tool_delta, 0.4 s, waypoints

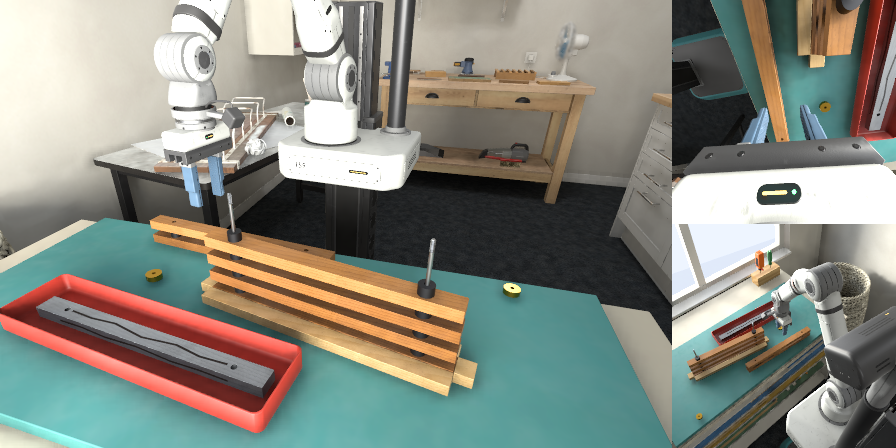R -229 267 640, 0 100 0, -43 0 -90, 46. Base. Camera 429, 0 45 89, 100 -1 0

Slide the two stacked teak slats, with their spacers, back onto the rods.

R467478528500500492500
